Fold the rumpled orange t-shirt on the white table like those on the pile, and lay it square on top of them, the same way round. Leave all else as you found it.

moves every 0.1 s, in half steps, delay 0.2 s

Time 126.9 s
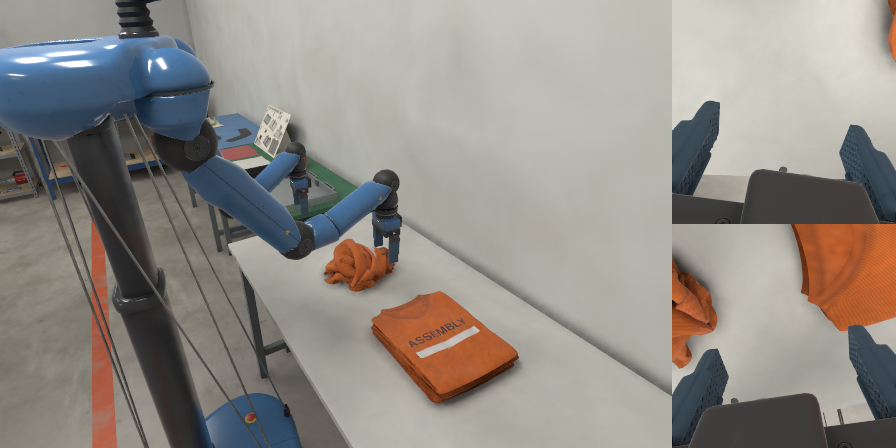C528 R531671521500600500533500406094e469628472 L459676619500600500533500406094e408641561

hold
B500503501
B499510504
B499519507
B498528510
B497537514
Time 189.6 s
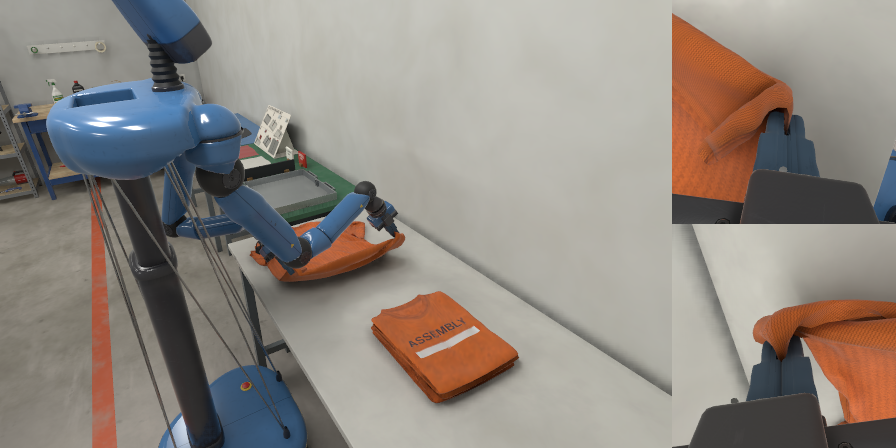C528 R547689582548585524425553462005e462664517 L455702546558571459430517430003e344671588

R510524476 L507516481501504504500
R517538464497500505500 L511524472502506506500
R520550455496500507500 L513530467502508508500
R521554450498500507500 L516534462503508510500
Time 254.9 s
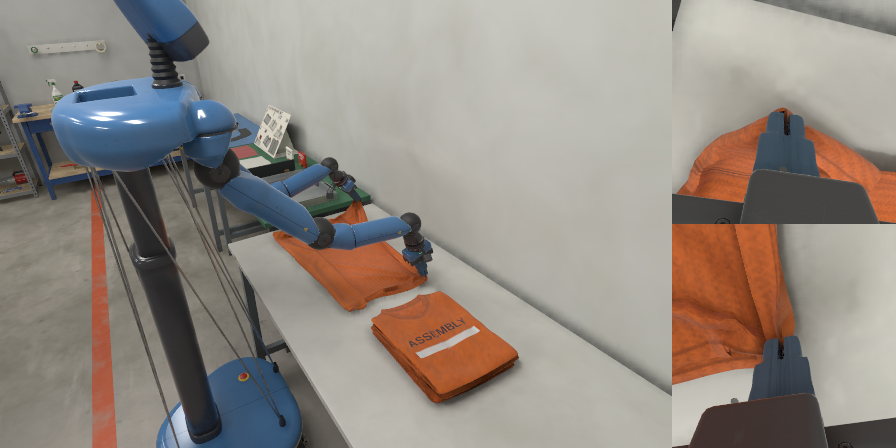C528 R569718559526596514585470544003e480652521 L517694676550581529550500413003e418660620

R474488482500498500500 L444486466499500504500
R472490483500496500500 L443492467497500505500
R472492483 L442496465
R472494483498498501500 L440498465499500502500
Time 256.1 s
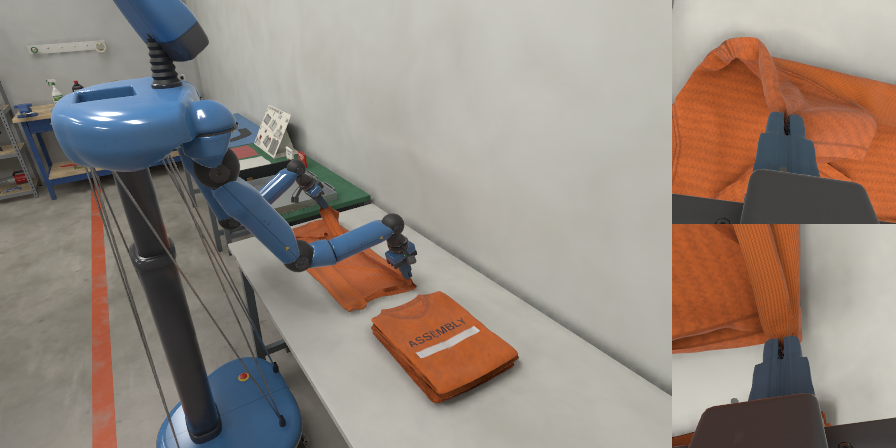C528 R553714549526596514583471547003e463665513 L480693654543587525550500413003e390675604

R483512490 L452538472497500505500
R485512492 L453540474
R485514492 L455544473499500502500
R487514491 L457546475497500505500
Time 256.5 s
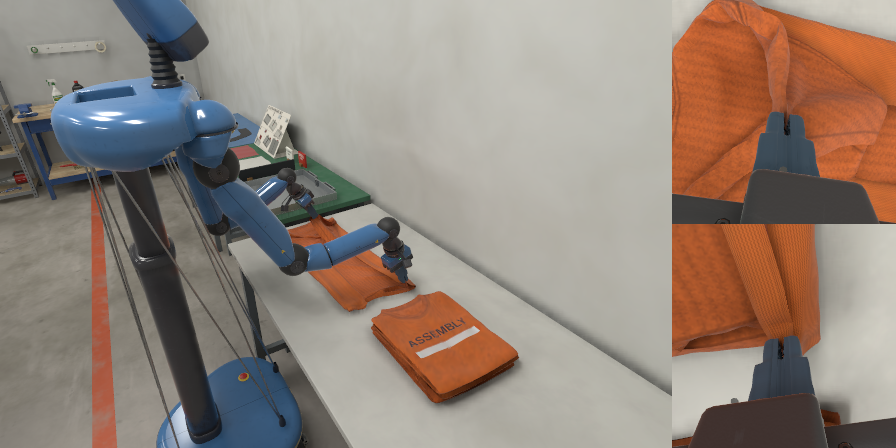C528 R550717547526596513583471548003e460668512 L468701648540589524550500413003e379677598

R488516493 L460548478497500505500
R490516495 L463550479
R492512494 L470542484499500502500
R493510496 L480528487
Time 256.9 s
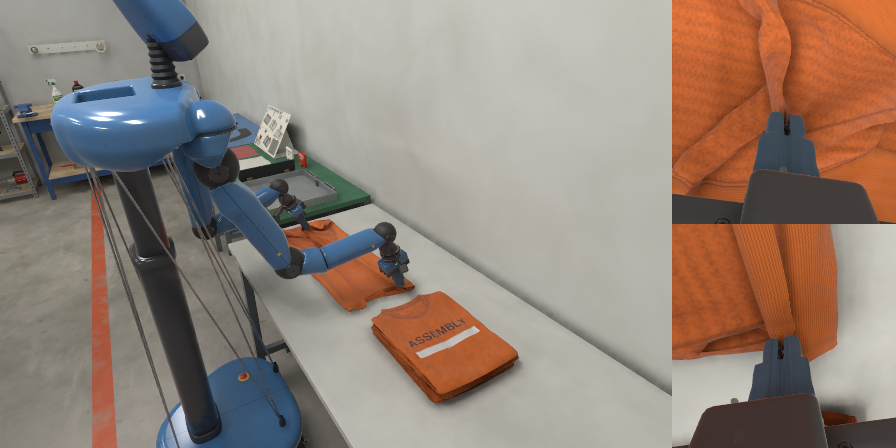C528 R546720546525596513583471548003e457669510 L459711643538590522550501413003e369677592

L490514495
hold
R500500500
hold
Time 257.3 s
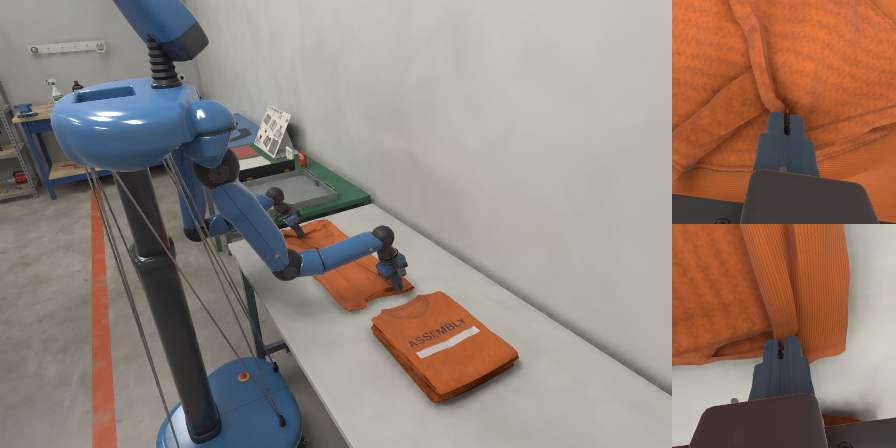C528 R545722545526596513583471548003e455670510 L454718640537590522550501413003e364677589

hold
R500504500 L500506500498500501500
R501508502501500498528 L502512499498500501527
hold
R500500500
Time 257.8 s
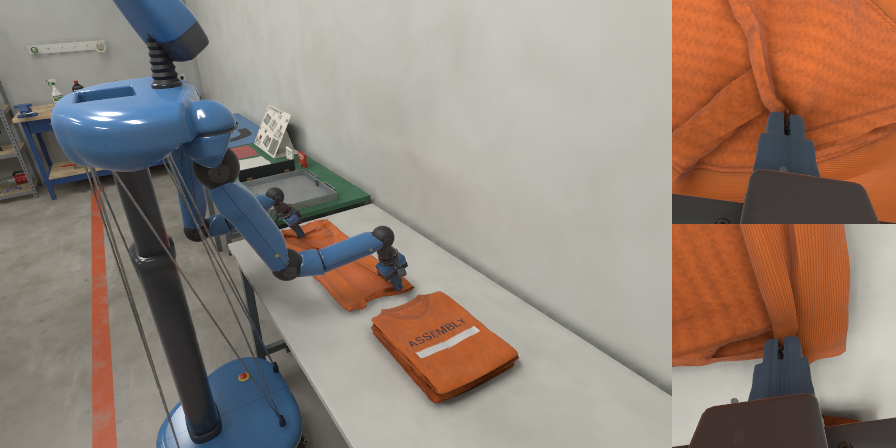C528 R545723545525596513583471548003e455670510 L454719640537591521550500413003e364677589

hold
hold
hold
hold
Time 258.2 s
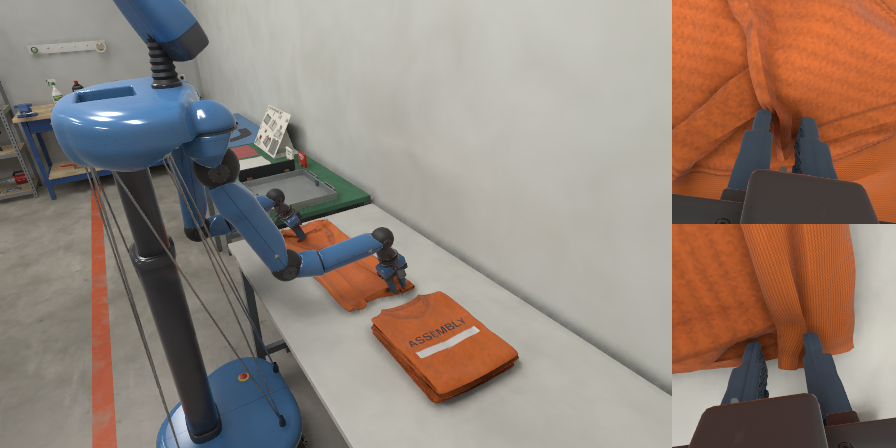C528 R545723545526595514582470548031e455670510 L455720640536591521550500413028e364677589

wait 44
R500498500 L500498500
R500496500 L500496500
R500494500 L500494500
R500494500 L498494501
R500494500 L498494501
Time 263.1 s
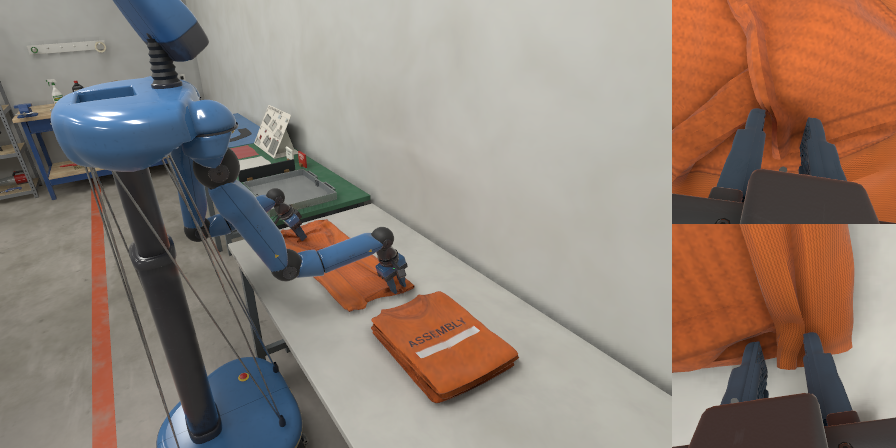C528 R545723545527595514582470548031e455670510 L455720640536591521550500413030e364677589

R498490499 L500490500
R495478497501502502500 L498474499
R493466498502504501503 L495454495500500500503
R489446497502508501503 L493432490
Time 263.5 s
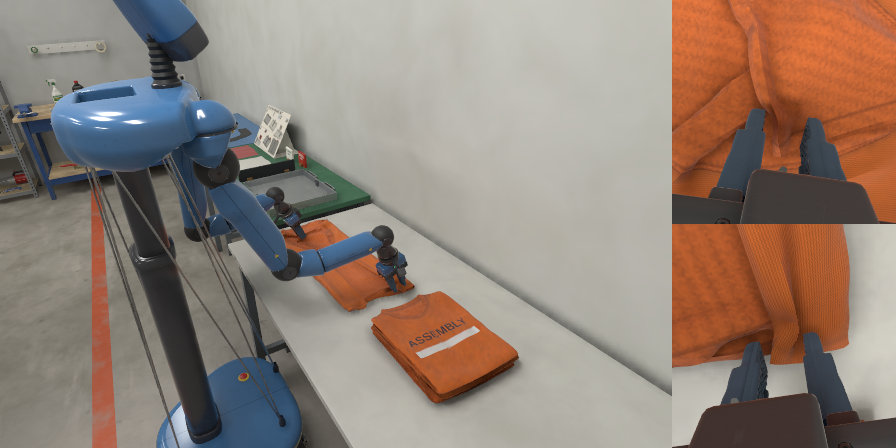C528 R545721545527595514582470548031e455670510 L454718640536591521550500413030e364677589

R486434496502514501500 L494418485500500500504
R491450496505524503500 L499444482500504500500
R496476499507532504500 L503478480500508500500
R501488502507536504500 L507496479501510502500
